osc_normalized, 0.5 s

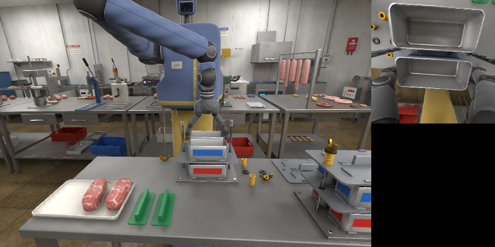R 451 135 161, -4 0 -100, 8 -100 0, 152, tips 0 -92 176, 15 89 177, -15 89 178. Base. Camera 1257 167 485, -94 -15 -31, -15 99 -2

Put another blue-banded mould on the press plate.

[-0.015, -0.002, -0.054, 0.002, -0.058, -0.001, -0.88, 0.000, 0.000, 0.000, 0.000, 0.000, 0.000, 0.000, 0.000, 0.000, 0.000, 0.000, 0.000]
